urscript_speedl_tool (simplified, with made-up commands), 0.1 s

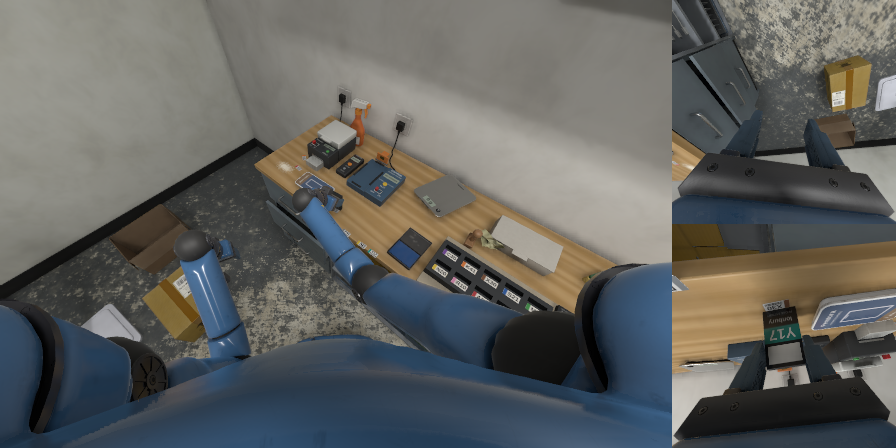R -6 694 563, 41 70 59, -82 0 57, 51. L -362 686 304, -12 95 27, -92 0 -39, 59. Base. Camera 765, 0 84 54, 100 0 0

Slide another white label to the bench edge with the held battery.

right: speedl(in_tool([0.044, 0.001, -0.044, 0.17, -0.01, 0.20]), a=5)
right: rq_move(135)
left: speedl(in_tool([0.000, 0.000, 0.000, 0.00, 0.00, 0.00]), a=5)
left: rq_move(94)
set_base([0.000, 0.000, 0.00])
